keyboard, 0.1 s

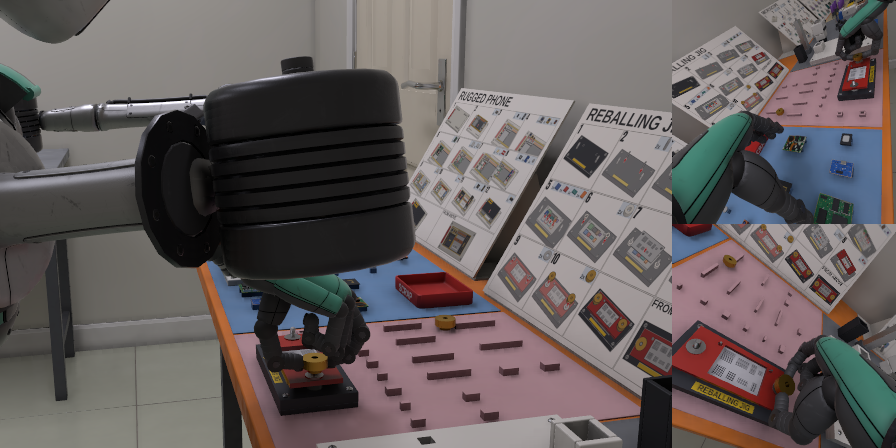R -20 303 719, 4 100 1, 99 -4 16, 9, tips 17 30 106, 18 64 107, 7 45 63, -10 43 56, -22 42 51. L -66 245 1072, 7 96 -29, -79 23 57, 96, tips 15 12 123, 21 -106 124, 4 -106 125, -13 -107 122, -28 -104 102. Base. Camera 335, 0 21 98, 100 0 0

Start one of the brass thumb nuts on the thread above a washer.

R> w1 j1 x9 thumb 1 -2 1 index 0 3 1
